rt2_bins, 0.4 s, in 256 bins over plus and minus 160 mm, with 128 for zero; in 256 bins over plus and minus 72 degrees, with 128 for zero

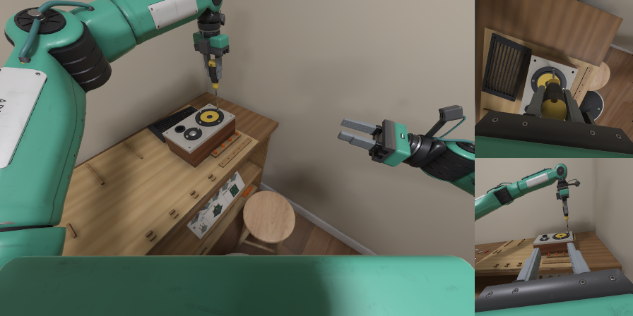R 448 -283 268, 50 87 0, 87 -50 0, 48. L 751 83 279, 0 0 -100, -51 -86 0, 33. Base. Head 0 50. Camera 131 -2 538, 63 0 -77, 0 -100 0

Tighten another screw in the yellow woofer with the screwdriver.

0 128 128 128 128 128 128 143 130 127 127 128 128 210 255 128 128 128 128 128
